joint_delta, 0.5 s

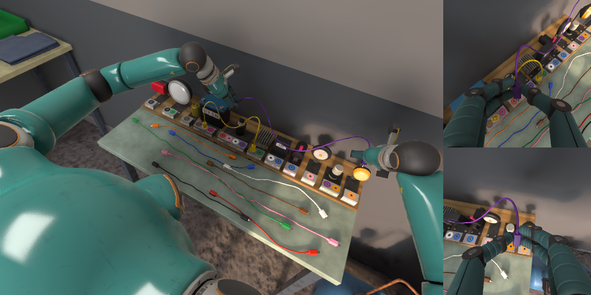R joints 42 75 -16 102 -115 69 -73, 577 -400 218, 65 6 -76, 20 -98 9, 7, tips 0 -13 144, 12 11 145, -12 12 146. L joints 75 40 -44 97 -120 79 -73, 581 32 217, 46 -35 -81, -70 -71 -9, 8, tips 0 13 144, 12 -12 145, -12 -13 146. Torso joints 475. Base. Camera 12 -221 729, 57 29 -77, 50 -86 5

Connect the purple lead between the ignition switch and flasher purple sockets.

R350429528599274332617493t500507498i500496498m500495498 L377451475568270330579492t500495498i500503499m500505498 B500500500
